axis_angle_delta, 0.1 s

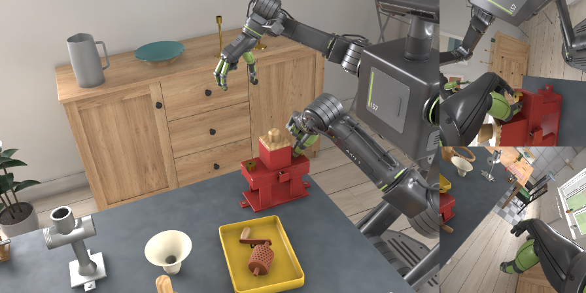R 470 -204 225, 0 -1 -100, 100 1 0, 73, tips 15 3 124, 24 90 125, 6 91 125, -10 40 66, -21 40 59. L 422 54 132, 37 -31 -88, 65 76 0, 6, tips 22 -32 123, 15 -62 125, 7 -45 63, -10 -43 56, -22 -42 51. Base. Camera 870 861 779, -24 -79 -56, -93 35 -8

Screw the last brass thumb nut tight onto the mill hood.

right position: -0.1 0.0 0.0; rotation: -0.85 -0.49 0.19 0.1; gripper: 7.3; thumb: 0.0 0.0 0.0; index: 0.0 0.0 0.0; middle: 0.0 0.0 0.0; ring: 0.0 0.0 -0.1; little: 0.0 0.0 0.0
left position: -0.6 0.0 -0.1; rotation: -0.06 0.48 -0.87 1.0; gripper: 0.0; thumb: -0.2 -2.3 -0.9; index: 0.5 2.4 -1.1; middle: 0.0 0.0 0.0; ring: 0.0 0.0 0.0; little: 0.1 0.0 0.0
base: 0.0 0.0 0.0
